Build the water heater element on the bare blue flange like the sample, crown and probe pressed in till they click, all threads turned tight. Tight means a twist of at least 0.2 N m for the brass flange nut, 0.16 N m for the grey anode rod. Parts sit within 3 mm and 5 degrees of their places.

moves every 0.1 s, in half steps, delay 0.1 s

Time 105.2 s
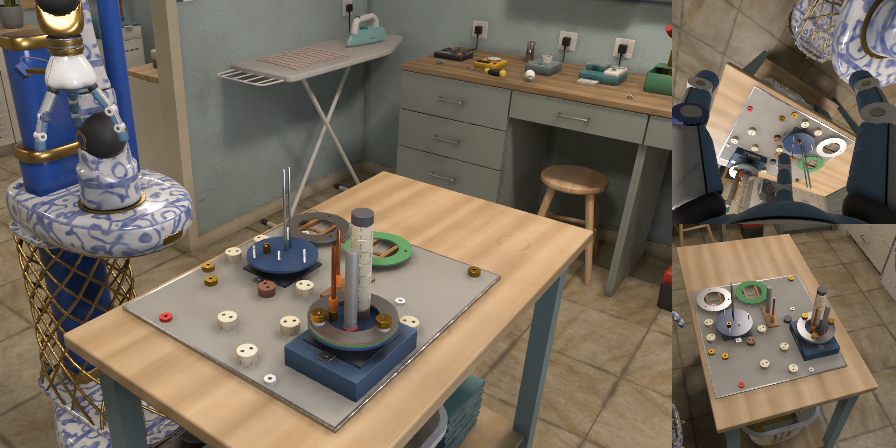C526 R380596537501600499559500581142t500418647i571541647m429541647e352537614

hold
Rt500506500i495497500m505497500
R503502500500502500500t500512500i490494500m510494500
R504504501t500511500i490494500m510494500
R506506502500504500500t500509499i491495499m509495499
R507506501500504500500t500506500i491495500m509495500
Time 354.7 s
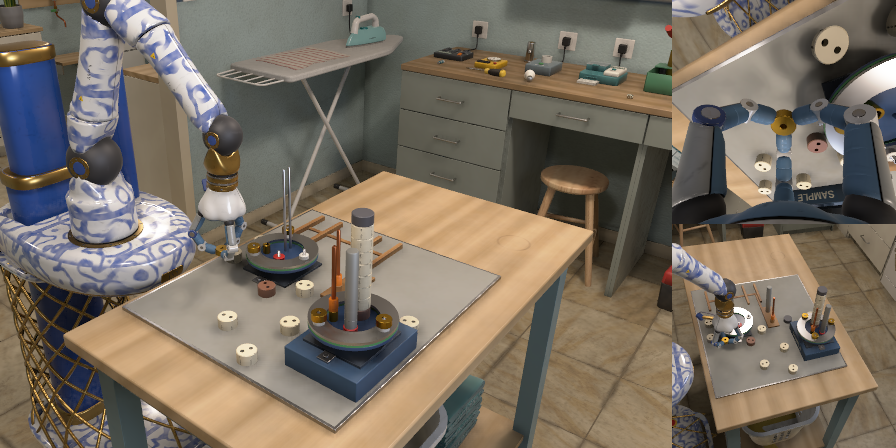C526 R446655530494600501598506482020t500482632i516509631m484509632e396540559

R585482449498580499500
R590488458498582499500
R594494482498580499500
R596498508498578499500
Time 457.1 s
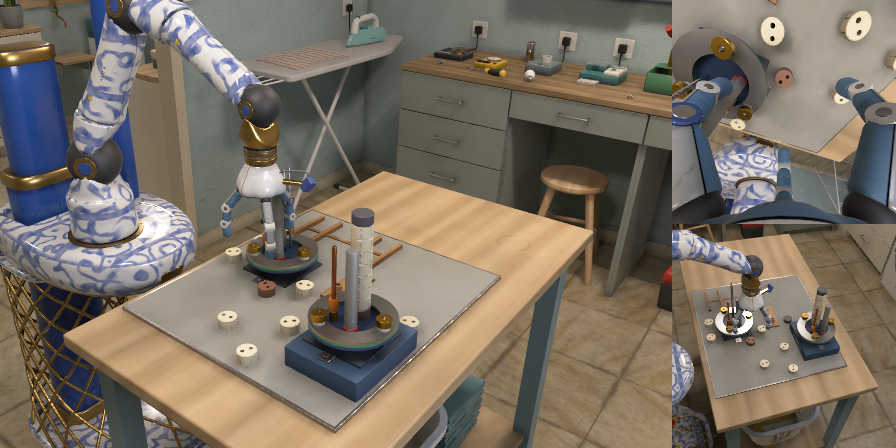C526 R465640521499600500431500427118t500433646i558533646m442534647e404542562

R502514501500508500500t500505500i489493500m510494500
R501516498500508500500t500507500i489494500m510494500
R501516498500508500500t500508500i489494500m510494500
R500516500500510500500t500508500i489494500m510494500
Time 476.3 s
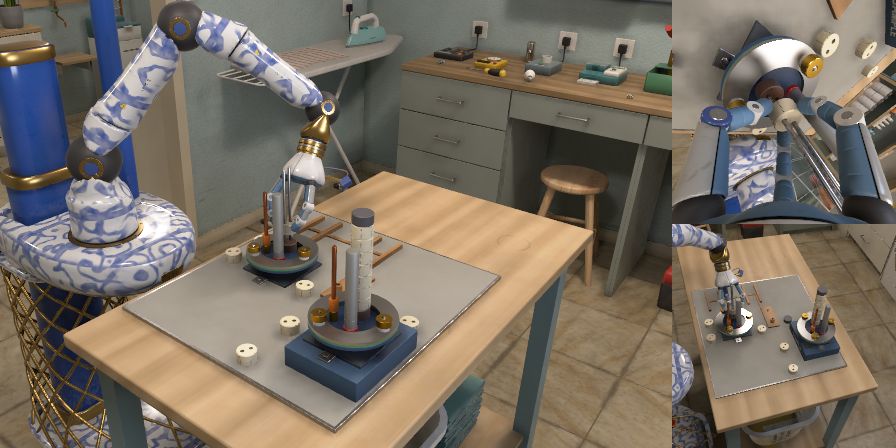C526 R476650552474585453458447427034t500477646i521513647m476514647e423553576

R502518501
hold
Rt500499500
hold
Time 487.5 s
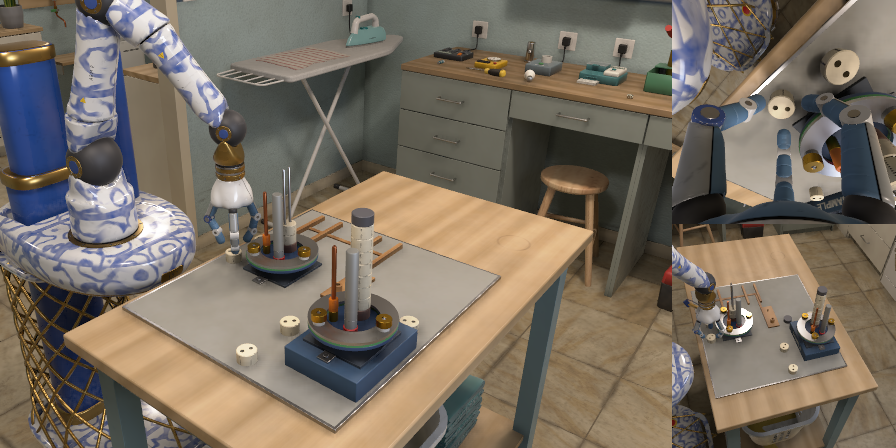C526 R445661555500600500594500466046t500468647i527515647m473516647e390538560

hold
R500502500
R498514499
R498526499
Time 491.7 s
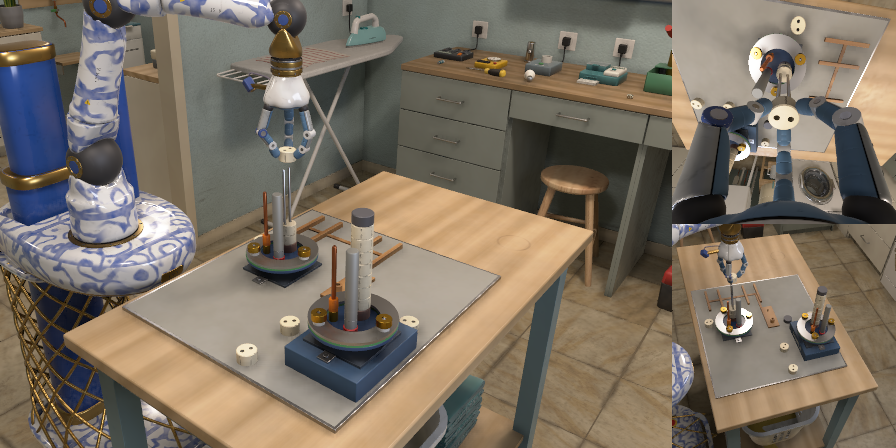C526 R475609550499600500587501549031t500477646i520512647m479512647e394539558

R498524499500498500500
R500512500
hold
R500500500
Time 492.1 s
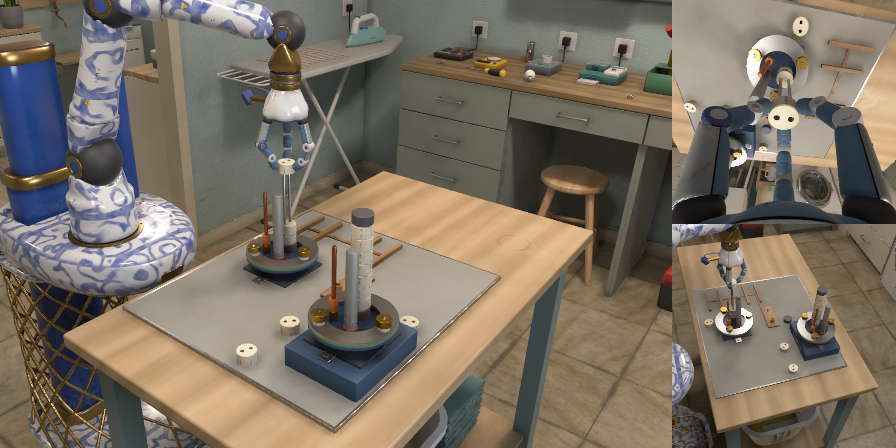C526 R474614550499600500586501550031t500477646i520512647m479512647e395539558

hold
R500504500498500499500
R500520503486500498500t500505499i495497498m506496498
R500536506472500500500t500504499
R500542506462500499500i496498498m505496498
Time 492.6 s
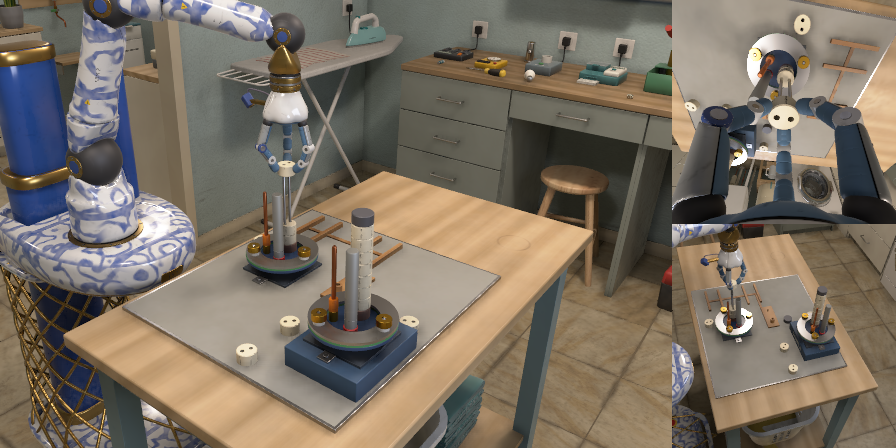C526 R474617551500600493587504550031t500477647i520512647m479512647e395539560

R500540506456500499500
R501536508452500498500
R501538508452500498500
R501542508456500499500t500504498m505497498
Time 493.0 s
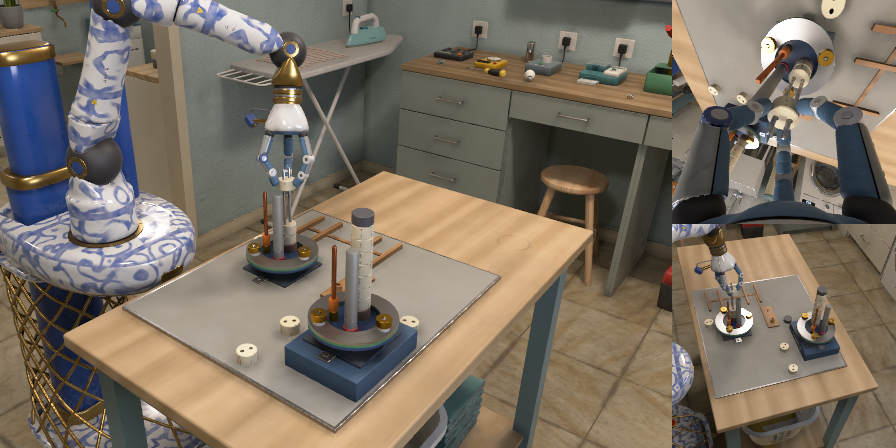C526 R474625551500592461587520546032t500476647i520512646m478511647e400541563

R501550508464500499500
R500556506484500500500i497499500m506498498
R500560500504500498500i498499500
R500554500508500499500
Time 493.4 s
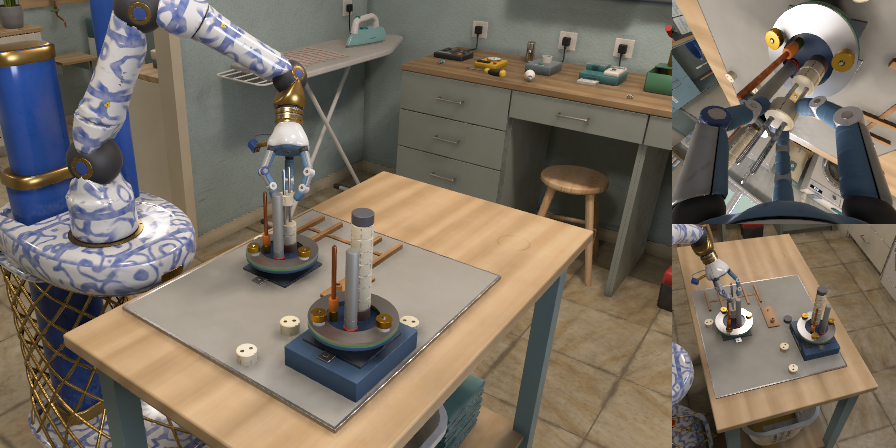C526 R474636552500583444587527542034t500474647i520511646m477511647e407544565

R500542500
R502524501
hold
Ri501501502
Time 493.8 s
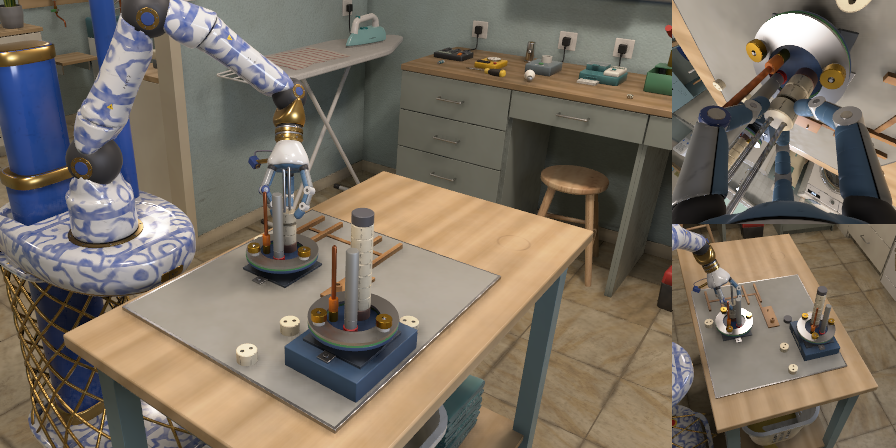C526 R474643552501585447587526542033t500473647i518510644m477511647e410545564

hold
Rt500506498m505499498
R500504497t500502499i500500501m502499499
R500502497t500499500i501500500m499500500
Rt500499500i502501500m499501500
R501496498t500498500i503502500m499501500
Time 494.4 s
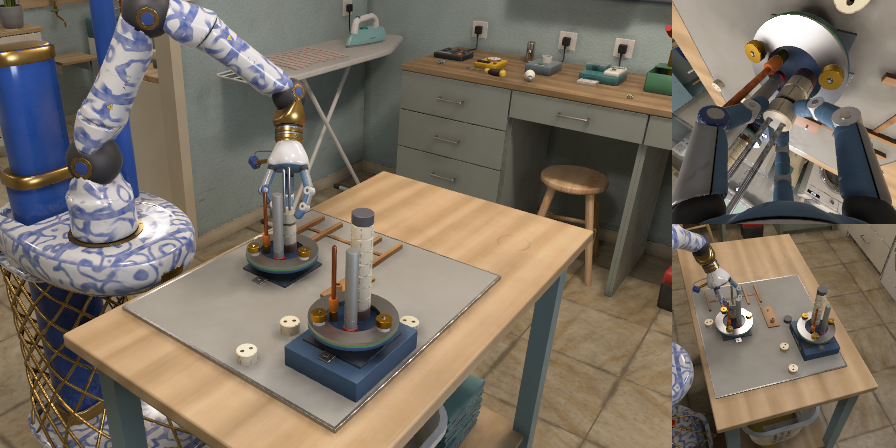C526 R475643553501585447587526543034t500472647i518509644m475511647e410545564

R499480510t500498500i503502501m499501500
R501462524t500496500i505503501m496503500
R513446534502494504500t500498499i505503501m498503499
R529440537505490507500i505503501
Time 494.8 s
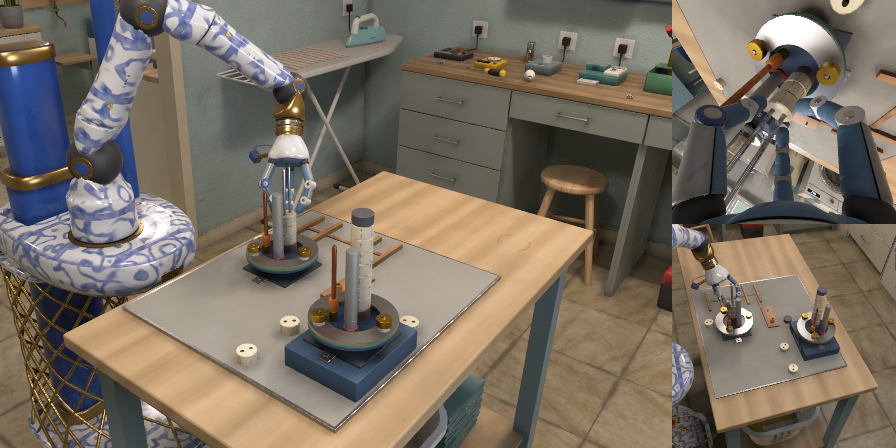C526 R475637556501585447586526543042t500468647i522512645m473513647e408544565

R553450527507482511500i504503502
R569468511510474516500t500501500
R565492476517468517500
R547512438523468517500
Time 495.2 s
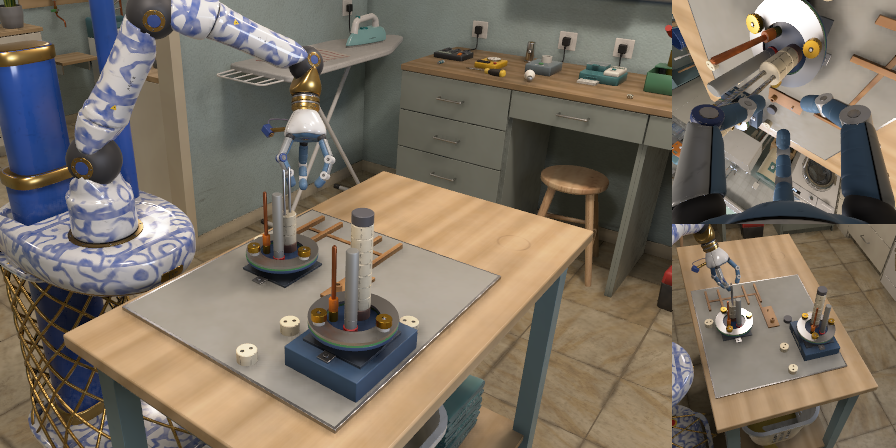C526 R487628561500588453576531558046t500469647i526515646m473515646e415547563

R521526407525470514500
R504538393526472509500e488504430
R491544387525474508500
R485548388523476507500
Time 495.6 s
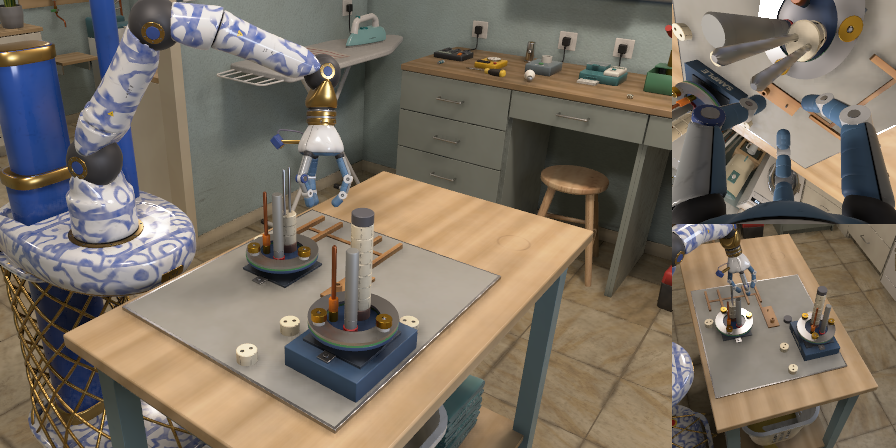C526 R491635541500596470558524578046t500469647i527515647m473515646e414549549

R480550391522478505500
R477552394520480501500
R474554394517484501500
R472556397517486501500
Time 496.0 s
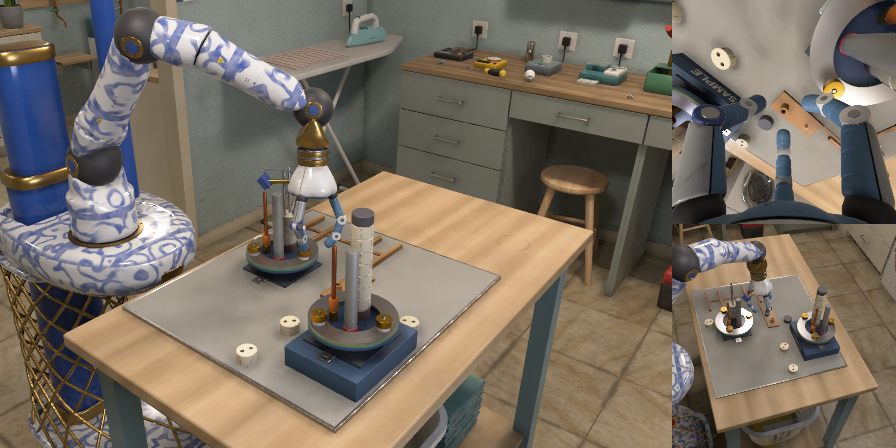C526 R487646517501599486544512589046t500469647i527515647m473515646e412554534

R472556397516488500500
R470552399513490500500
R476542417510492501500
R482532440508494499500
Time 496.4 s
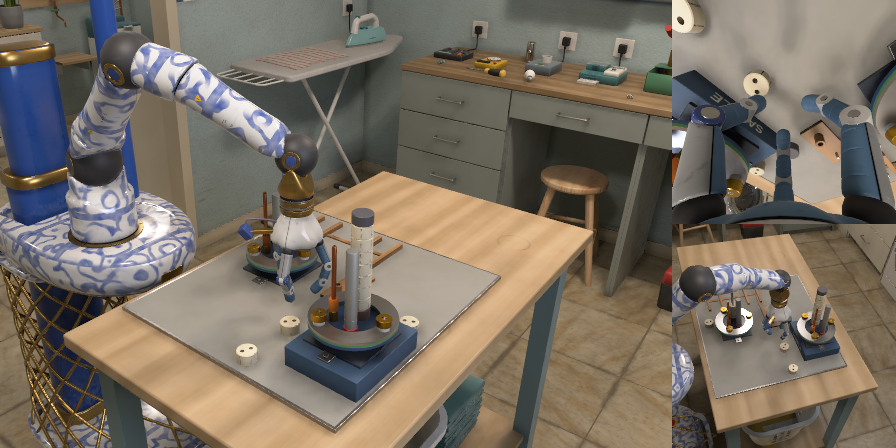C526 R481657498500600496537503593046t500469647i527515647m473515646e410560522

R490516468
hold
hold
hold
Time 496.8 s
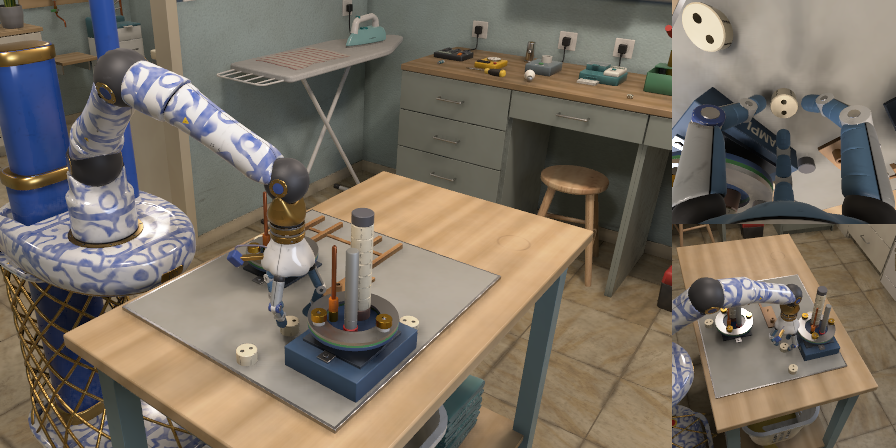C526 R479661490501600500534499594046t500469647i527515647m473515646e410564516

R500514500
R502526501500500503500
R503526500
R502520501
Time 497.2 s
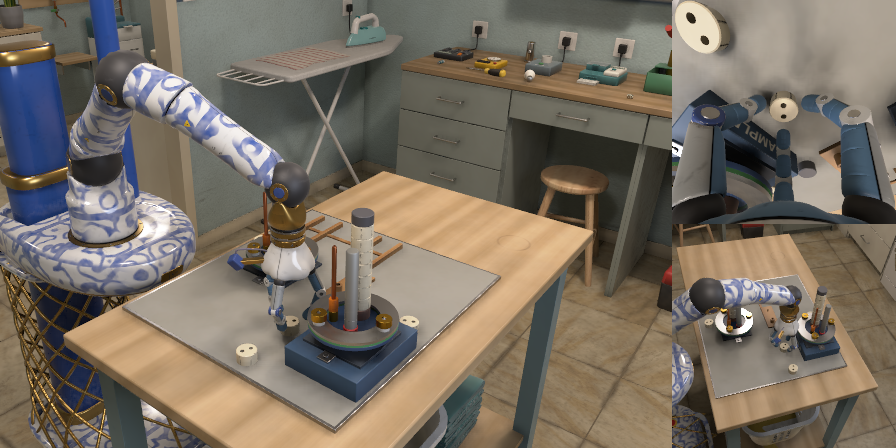C526 R479665490500600500534500594046t500469647i527515647m473515646e411566516

R499512502
R500504500
hold
hold
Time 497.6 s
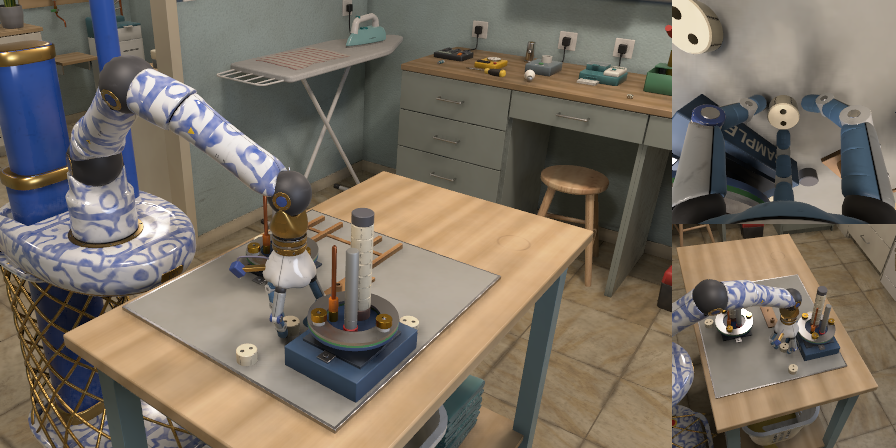C526 R479667490500600500534500594046t500469647i527515647m473515646e412567515

Rt500503500i497499500m502499500
Rt500505500i496498500m507497500
Rt500505500i496497500m509496500
Rt500505500i496497500m504498500
Rt500505500i496497500m504498500
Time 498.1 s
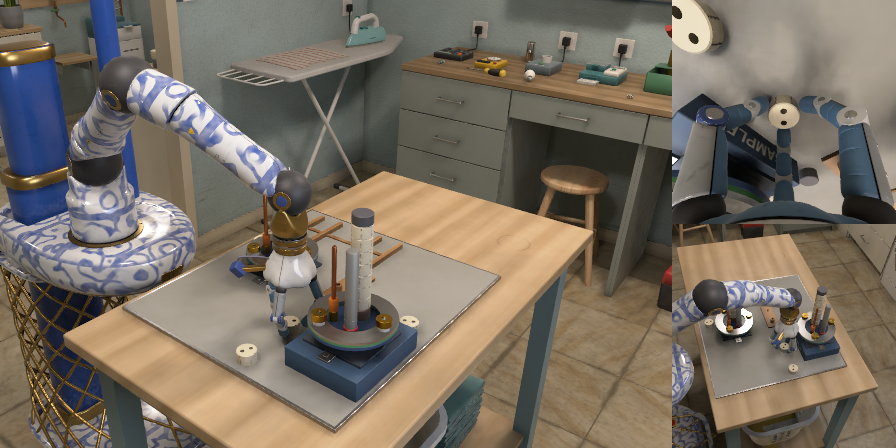C526 R479667490500600500534500594035t500474647i523513647m479512647e412567515

Rt500502499i497499499m503498499
Rt500505498i493497497m507496497
Rt500505497i492496496m508495496
Rt500507498i492495497m509495497
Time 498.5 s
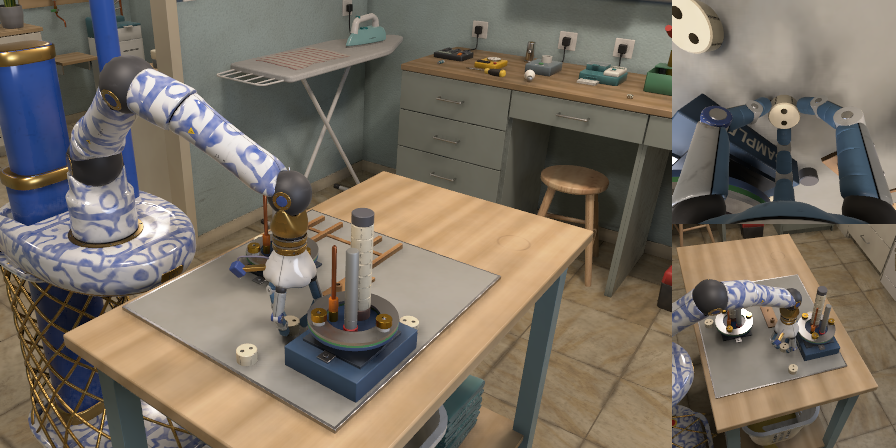C526 R479667490500600500534500594032t500476647i521512647m480512647e412567515

Rt500507498m509495497
Ri492495497
Rm509495496
Rt500507497i491495496
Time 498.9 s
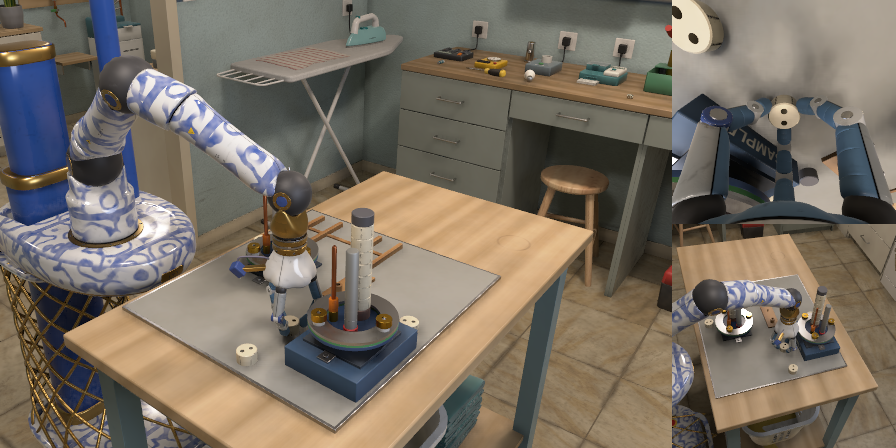C526 R479667490500600500534500594031t500476647i521512646m481511647e412567515

R500496500
R500476500
R499452504500498500500t500506498i492496497m507495497
R498440524500492500500i493496497
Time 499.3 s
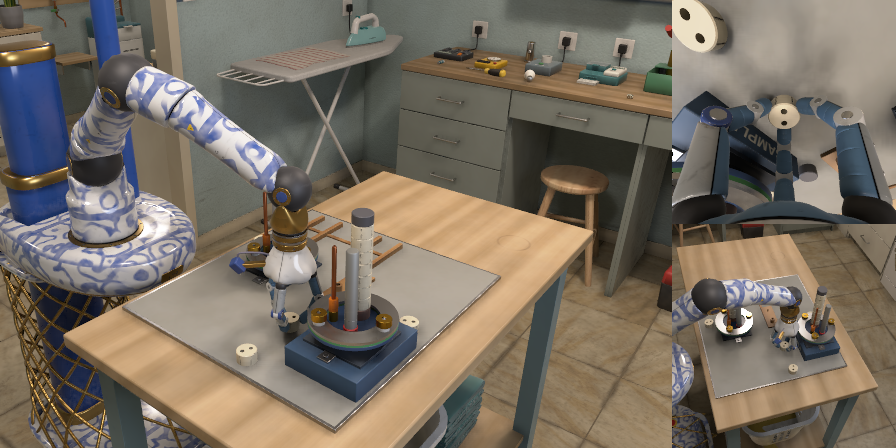C526 R479662490500600500534500594031t500476646i521512646m481511646e410565517

R498436548500484500500
R498426567500476500500
R497418578500472500500
R497414584502470501500
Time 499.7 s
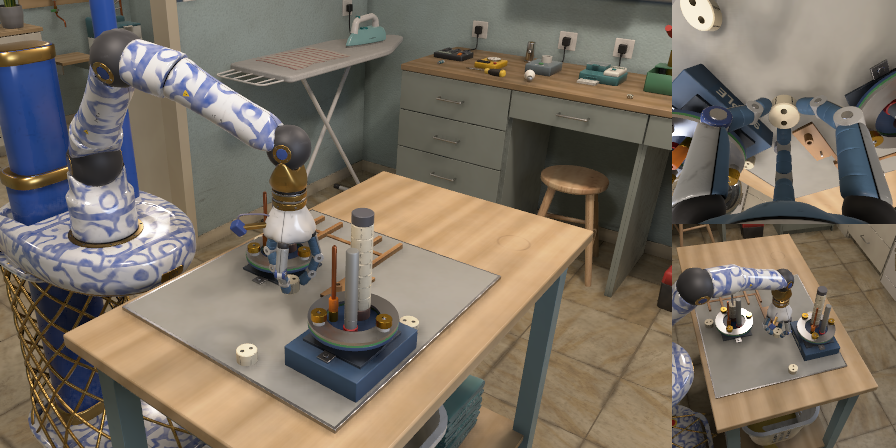C526 R479646503500600499518501598031t500476647i521512646m480511646e405555525

R497414587502470501500
R497414587502470501500
R496414588502468501500e474472541
R496416588502468501500
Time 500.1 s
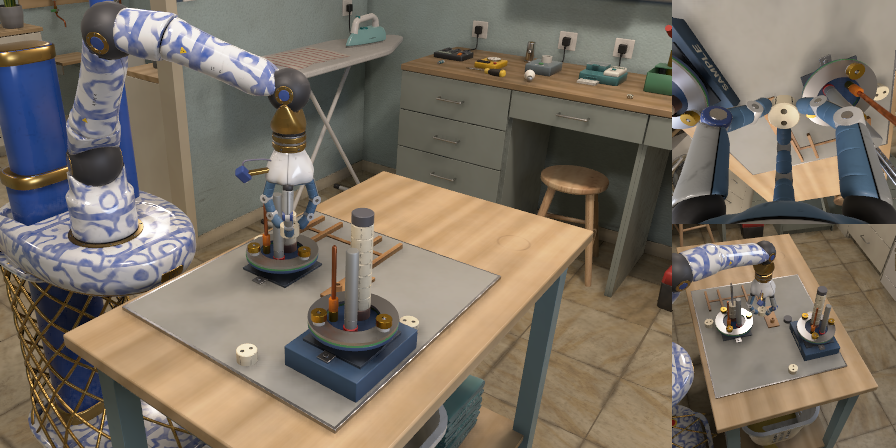C526 R478627522500600499495501600031t500476647i521512646m480511646e399547536

R494418587502470501500
R493424591502468501500
R492432590503468500500
R491448579503474500500
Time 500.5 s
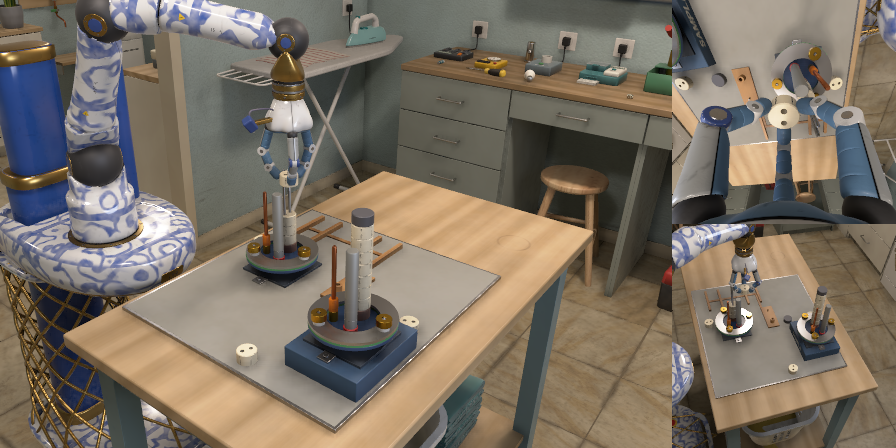C526 R476611542500600499472501596031t500476647i521512646m480511646e395542546

R492466562502482501500
R496482533502490501500
R499494510
hold
